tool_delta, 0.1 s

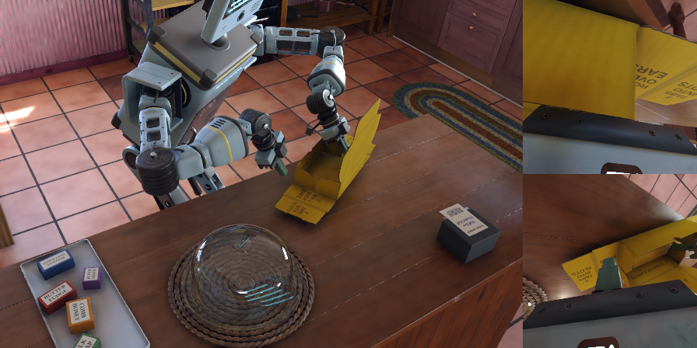R 110 1006 1268, 43 89 11, 35 -28 89, 0. L 346 1078 1457, 52 77 -37, 50 7 86, 2. Base. Camera 1104, 3 63 78, 100 -5 0

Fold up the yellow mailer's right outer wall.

R520485534492494499500 L502503504506500495498 B500500500
